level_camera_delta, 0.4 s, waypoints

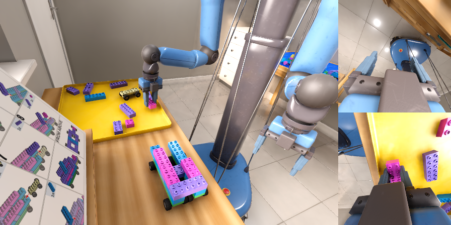R -58 432 697, 0 100 0, -86 0 -52, 31. L 336 378 339, 0 100 0, -71 0 70, 94. Base. Camera 472, 4 57 82, 100 -7 0

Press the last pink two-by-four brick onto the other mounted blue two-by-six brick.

R516470460500501500470 B500500500
